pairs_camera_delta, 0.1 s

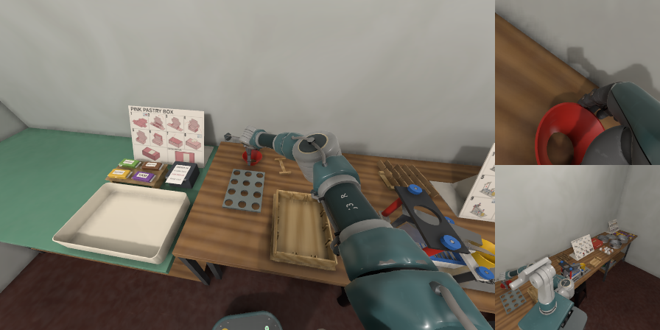R 20 -49 864, 1 70 72, 21 -70 68, 96, tips 15 -13 123, 21 104 125, 4 105 125, -12 105 121, -28 104 103. Base. Head -6 45. Camera 625, 0 -70 -71

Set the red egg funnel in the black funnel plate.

position x=+0 y=+0 z=+0 grip=-11 thumb thumb_x=+0 thumb_y=+4 thumb_z=+1 index index_x=+0 index_y=-5 index_z=+1 middle middle_x=+0 middle_y=-6 middle_z=+1 ring ring_x=+0 ring_y=-8 ring_z=+0 little little_x=+0 little_y=-6 little_z=+3 | base forward=+0 left=+0 turn_left=+0.0
